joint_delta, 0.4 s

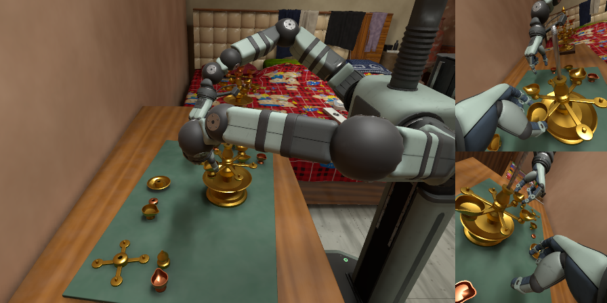R joints 130 29 37 87 14 -36 -64, 562 -120 137, -11 7 -99, 56 83 0, 35, tips 13 6 105, 12 72 106, 5 36 62, -8 34 55. L joints 115 35 63 80 32 -46 -61, 537 79 156, -39 -31 -87, -61 79 -1, 22, tips 12 -15 104, 12 -62 105, 6 -38 53, -8 -36 48. Torso joints 617. Base. Camera 508 693 547, -2 -87 -50, -100 1 2

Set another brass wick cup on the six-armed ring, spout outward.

R500500500500500500500501t500500500i500500500m500500500r500500500 L497500499500498502499485t500491498i501509498m500500501r500501501
